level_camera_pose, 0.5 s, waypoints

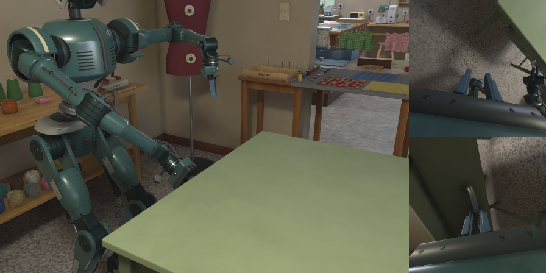R -22 651 1184, 70 55 -45, -46 83 30, 10. L 32 423 1626, 9 98 -18, -15 -16 -97, 31. Base. Camera 1362, -1 35 94, 100 2 0
R495663546570555455454583530010 L508606657509598482485484403031 B500500500

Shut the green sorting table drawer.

R497663544570554454456584530000
